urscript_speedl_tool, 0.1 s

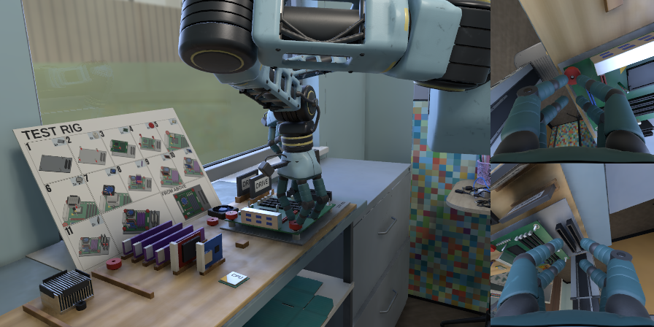R 114 209 1042, 20 93 -31, 84 0 55, 23, tips 19 -20 131, 19 19 131, -19 19 131, -19 -19 131. L 101 278 757, 5 100 3, -55 0 84, 11, tips 18 13 131, 19 -14 131, -19 -14 131, -19 13 131. Base. Camera 342, -1 22 98, 100 5 0

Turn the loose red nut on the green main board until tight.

speedl(in_tool([0.000, 0.000, 0.000, 0.00, 0.00, 0.00]), a=5) # right
rq_move(202) # right
set_thumb([0.000, 0.000, 0.000]) # right
set_index([0.000, 0.000, 0.000]) # right
set_middle([0.000, 0.000, 0.000]) # right
set_ring([0.000, 0.000, 0.000]) # right
speedl(in_tool([0.006, -0.037, 0.000, 0.17, 0.00, 2.21]), a=5) # left
rq_move(230) # left
set_thumb([0.000, 0.000, 0.000]) # left
set_index([0.000, 0.000, 0.000]) # left
set_middle([0.000, 0.000, 0.000]) # left
set_ring([0.000, 0.000, 0.000]) # left
set_base([0.000, 0.000, 0.00])
